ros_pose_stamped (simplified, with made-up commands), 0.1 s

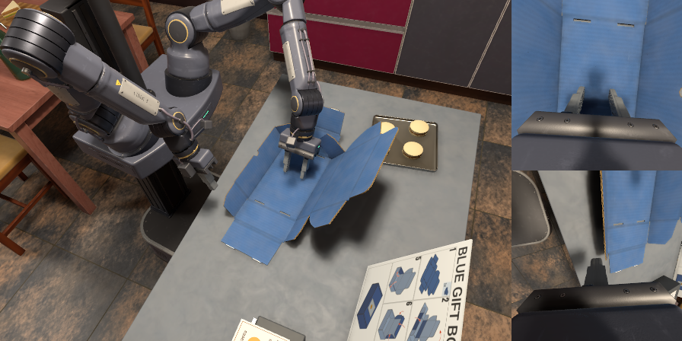R 368 -175 945, 37 0 -93, 93 -1 37, 0. L 525 17 870, 0 -35 -94, -100 1 0, 45. Base. Camera 830 -576 1759, -37 48 -79, 86 50 -10
right_pose: {position: {x: 0.3682, y: -0.1746, z: 0.9450}, orientation: {x: 0.699, y: 0.690, z: 0.133, w: 0.134}}
right_gripper: {position: 0.0000}
left_pose: {position: {x: 0.5251, y: 0.0169, z: 0.8703}, orientation: {x: 0.692, y: -0.701, z: 0.124, w: 0.125}}
left_gripper: {position: 0.0452}
base: {forward: 0.0000, left: 0.0000, turn_left: 0.000}

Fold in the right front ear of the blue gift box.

right_pose: {position: {x: 0.3677, y: -0.1746, z: 0.9451}, orientation: {x: 0.699, y: 0.690, z: 0.133, w: 0.134}}
right_gripper: {position: 0.0001}
left_pose: {position: {x: 0.5241, y: 0.0171, z: 0.8614}, orientation: {x: 0.693, y: -0.700, z: 0.124, w: 0.124}}
